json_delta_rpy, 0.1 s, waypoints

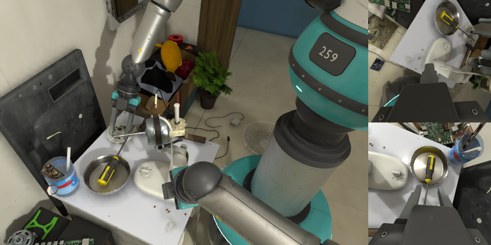R 373 -362 142, 35 24 -90, 80 -58 16, 39. L 305 -77 191, 6 -49 -87, -12 -87 48, 0. Camera 431 223 752, -32 -64 -70, -92 40 6

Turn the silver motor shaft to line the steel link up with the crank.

{"right": {"position": {"x": 0.8, "y": 0.1, "z": 0.4}}, "left": {"position": {"x": 47.9, "y": -65.0, "z": 41.0}, "rotation": {"roll": 5.1, "pitch": 2.3, "yaw": -0.4}}}
